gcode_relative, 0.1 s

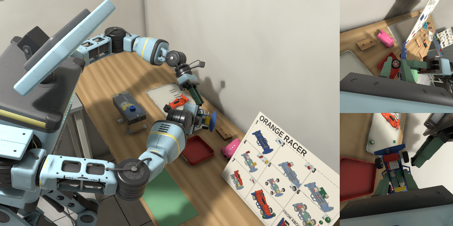R 590 195 158, 35 74 -57, 23 53 82, 39. L 603 263 190, 46 -66 -60, -39 -75 53, 24. Base. Camera 517 -883 1039, -3 78 -62, 100 2 -2

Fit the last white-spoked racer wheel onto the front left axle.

T1 G91 G1 X0.0 Y0.0 Z0.0 A0.0 B0.0 C0.0 S29.3
T2 G91 G1 X1.4 Y-6.5 Z4.7 A-1.4 B-1.3 C-0.7 S15.0
